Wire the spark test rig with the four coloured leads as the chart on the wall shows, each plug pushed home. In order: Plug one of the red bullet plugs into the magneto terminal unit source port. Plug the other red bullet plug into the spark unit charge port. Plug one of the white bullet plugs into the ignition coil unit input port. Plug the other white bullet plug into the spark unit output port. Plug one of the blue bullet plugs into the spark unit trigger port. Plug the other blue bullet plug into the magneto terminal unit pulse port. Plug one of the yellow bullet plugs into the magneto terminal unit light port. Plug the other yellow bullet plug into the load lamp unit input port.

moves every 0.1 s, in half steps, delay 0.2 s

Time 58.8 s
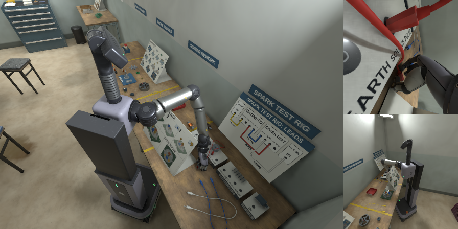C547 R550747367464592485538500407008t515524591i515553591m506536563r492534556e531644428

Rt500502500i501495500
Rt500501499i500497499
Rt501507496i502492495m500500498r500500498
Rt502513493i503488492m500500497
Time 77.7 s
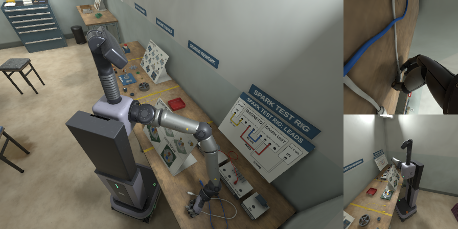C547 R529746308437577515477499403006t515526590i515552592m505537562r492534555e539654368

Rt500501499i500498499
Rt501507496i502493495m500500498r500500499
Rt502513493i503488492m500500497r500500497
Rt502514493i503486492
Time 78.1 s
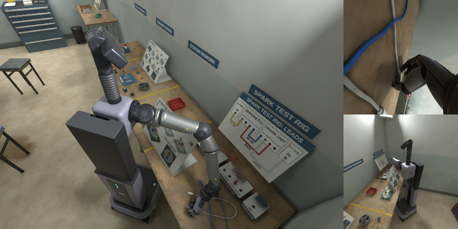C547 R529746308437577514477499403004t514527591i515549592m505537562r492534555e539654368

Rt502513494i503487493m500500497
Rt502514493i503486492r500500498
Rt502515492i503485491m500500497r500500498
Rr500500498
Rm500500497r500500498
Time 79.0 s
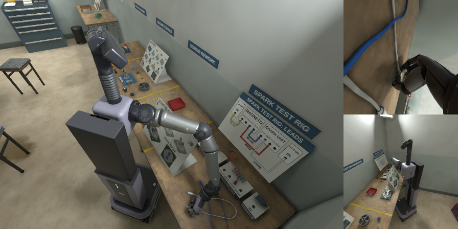C547 R529746308437577515477500403002t515528590i516549591m505537555r492534549e539654368

R504378495462494500500t501508496i501491495m500501499
R504360491457492497500t501506497i501493496m500501499r500501499e509438587
R506350487454490493500t501508496i501492495e502440592
R508346484453488491500t501510495i502491495e496446591
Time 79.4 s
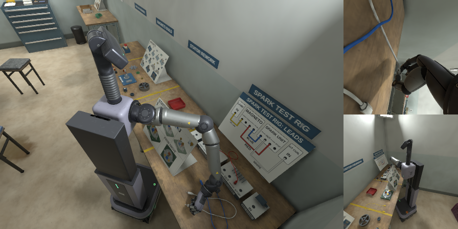C547 R530734307437578503479486403003t515527590i516548592m505537553r492535547e541647377

R509346482452488488500t501512494i502489493
R510346480454486484500t501513493i503488492
R510348480455486483500t501514492i501486491
R511348481457484479500t502512494i500488492
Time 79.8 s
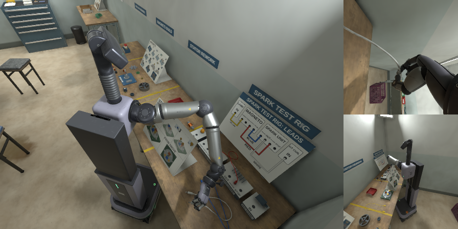C547 R531708303441578477484461409003t515528590i517548592m505538553r492536547e541638393

R513348482458482477500t502508497i501492496e482488565
R520350481459478474500t502506498i501494497e482490556
R529352481460472467500
R549378482467466462500
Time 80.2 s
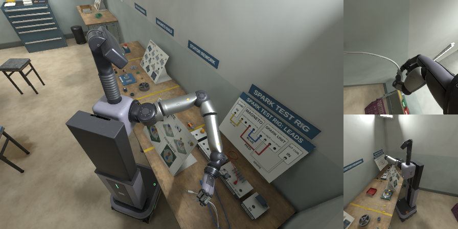C547 R534682299454575452486441421003t514528590i515548592m505538553r492536547e539634407

R579424483480456455500t501508496i501492495
R605480484495452455500t501510495i502491494
R619528484508450457500t501511494i502489493
R622562488518452462500t502513494i503488493
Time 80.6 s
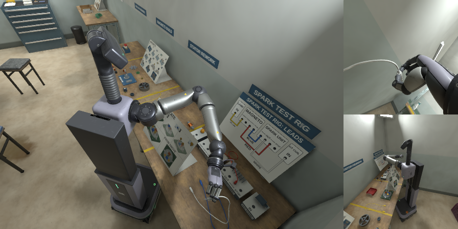C547 R543661295481570432486429431003t515528590i515548592m505538553r492536547e537634413

R617582492524454465500t502514493i500487491
R615592496528456469500t503514493i500486491
R612596499530458470500
R610600502533458469500
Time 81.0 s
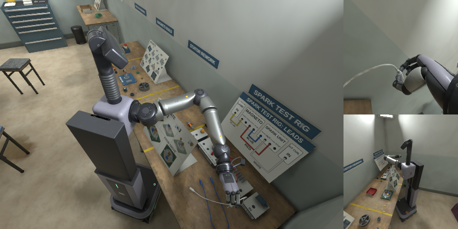C547 R565669292518575437490437423002t514528590i516548592m505538553r492536547e539636408

R608602506535458468500e515518418
R607606509538458467500e511524412
R605608513540458468500e508532402
R600610518543458467500e501542396
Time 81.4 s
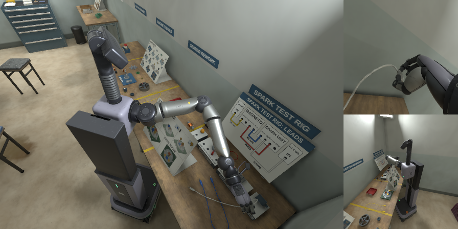C547 R585686292545579458501453412002t514528590i516548592m505538553r492536547e541638397

R596610522545460466500
R587606527547464467500
R573598529544468473500
R553586528542476478500
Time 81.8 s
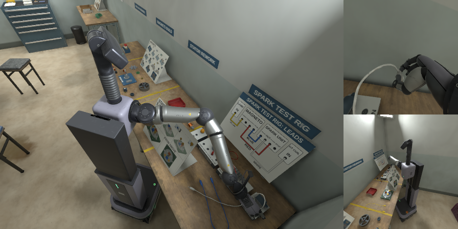C547 R604704295567574491516473405002t514528590i516548592m505538553r492536547e541644380

R533574527536482484500
R518554522528488489500
R506530514516494494500
hold
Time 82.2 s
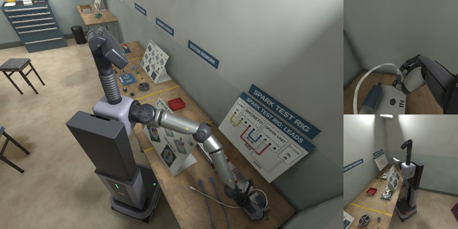C547 R616719300576562519529494405002t514528590i516548592m505538553r492536547e537656365

Rt503510496i502490494
Rt503505498i501494496
hold
Rt501506498
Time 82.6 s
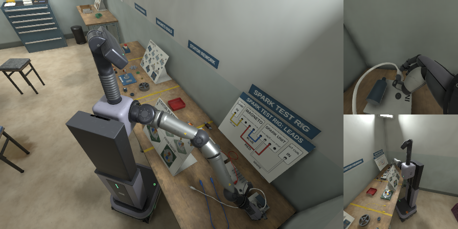C547 R617723302577559525532500405002t515528590i516548592m505538553r492536547e536659362

hold
hold
hold
hold
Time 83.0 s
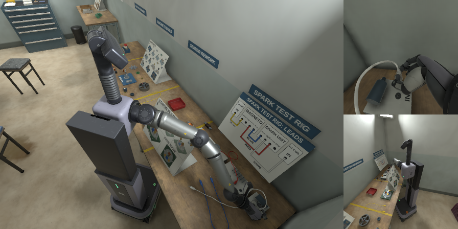C547 R617723302577559525532500405003t516527590i516548591m505538553r492536547e536659361

hold
R497498505
hold
hold
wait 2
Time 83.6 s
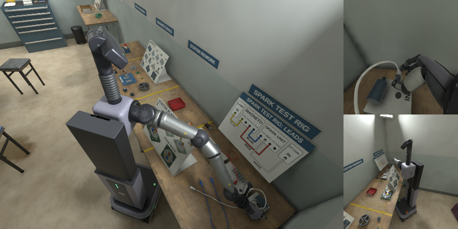C547 R617723302577559525532500405003t516527590i516548591m505538553r492536547e536659362

R494502513
R489508523501500498500
R487512531502500496500
R486514533
R488516525
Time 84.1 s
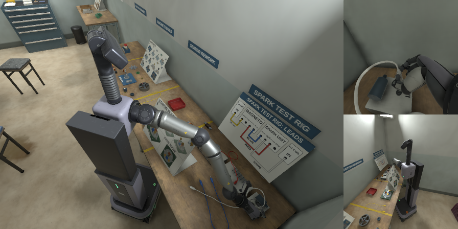C547 R616724304577558526531500405003t516527590i516548591m505538553r492536547e536658363

R491516518501498498500
R496512509
hold
R498500504
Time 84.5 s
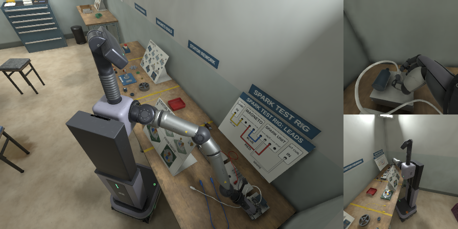C547 R615727308578557526532500405003t516527590i516548591m505538553r492536547e537657365

hold
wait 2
R497500501
R497504501
R497506501
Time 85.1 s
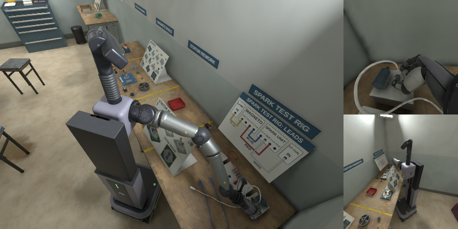C547 R615728308578557527532500405003t516527590i516548591m505538553r492536547e537658364

R499506502
R498506504
R496508503
R497510501t501508496i501493496
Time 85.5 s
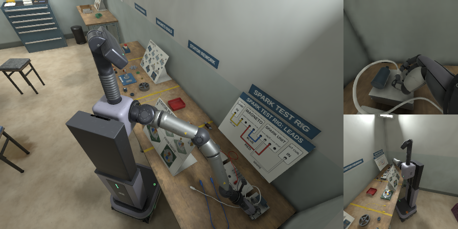C547 R615729308578557527532500405003t516527590i516548591m505538553r492536547e537659363

R497512501t501510495i501491495
R497514501t500511495i501490494
R497514501t499512495i501488493
R499500502500500500500t499514494i502486492
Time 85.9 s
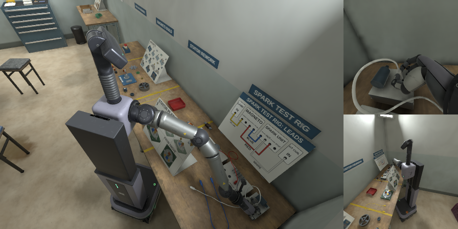C547 R615730308578556527532500405002t518528589i516548591m505538553r492536547e536659363

Rt500513494
hold
Ri502486491
hold
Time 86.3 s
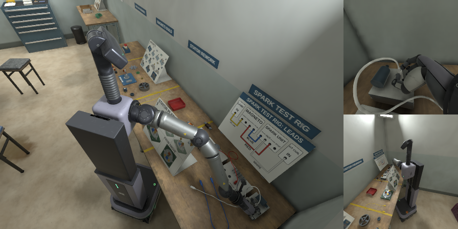C547 R615730308578556527533500405001t517529589i516548591m505538553r492536547e536660363

hold
hold
R496498503500502500500t499509496i502490494
R496500503t499504499i501494497m500500499
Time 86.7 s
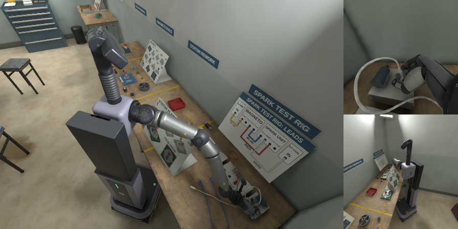C547 R615730308578556527533500405001t517529589i515548591m505538553r492536547e536659363

R495504502501504503500t499506498i502492496
R497508501t499506498i501493496
R497510501t499508497i501492495m500500501
R497512501t499510496i501490494
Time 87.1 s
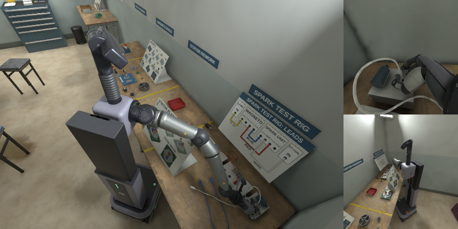C547 R614730308578557526531500405002t517528590i516548591m505538552r492536547e536659363

R497514501t499511495i502489493
R499500502500500500500t500512495i503487493
Rt499513494i502487492
hold
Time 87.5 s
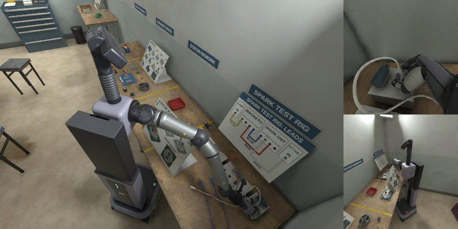C547 R614731308578557526531500405002t517529589i517548591m505538553r492536547e536660363

hold
Ri502487492
R497500501
hold
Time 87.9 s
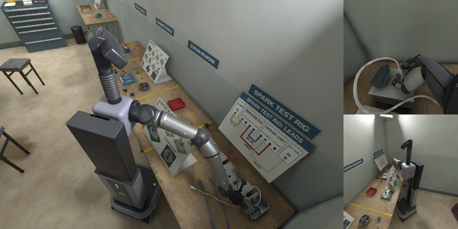C547 R615730308578557526531500405002t516529589i516548591m505538553r492536547e536659363

R497500501
R496496500
R497490501
R502488501
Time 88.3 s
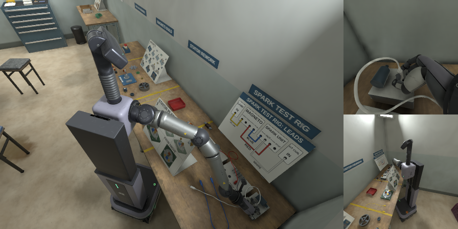C547 R615730308578557526531500405002t516529589i516548591m505538553r492536547e536659363

R506486501t500508497i502490494
Rt500504499i501494497
hold
hold
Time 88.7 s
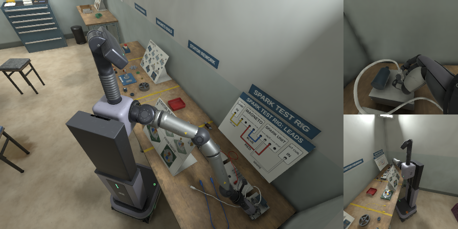C547 R615729308578557526531500405002t515528590i516548591m505538553r492536547e537658364

hold
R498498504497500496500
R497498505495500493500
R497502505495500493500
